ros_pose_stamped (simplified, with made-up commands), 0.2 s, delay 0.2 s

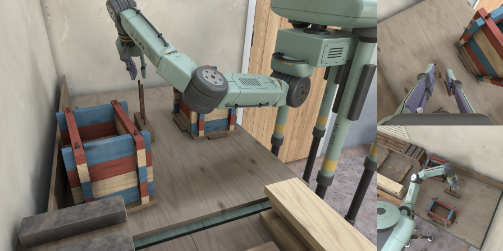R 670 -280 1050, -21 -36 -91, -87 50 0, 26. Base. Camera 843 673 1340, -32 -82 -47, -93 36 1
pose: {position: {x: 0.6697, y: -0.2803, z: 1.0496}, orientation: {x: 0.489, y: -0.847, z: 0.105, w: 0.182}}
gripper: {position: 0.0258}
base: {forward: 0.0000, left: 0.0000, turn_left: 0.000}

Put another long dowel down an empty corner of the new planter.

pose: {position: {x: 0.6699, y: -0.2802, z: 1.0366}, orientation: {x: 0.489, y: -0.847, z: 0.105, w: 0.182}}
gripper: {position: 0.0000}
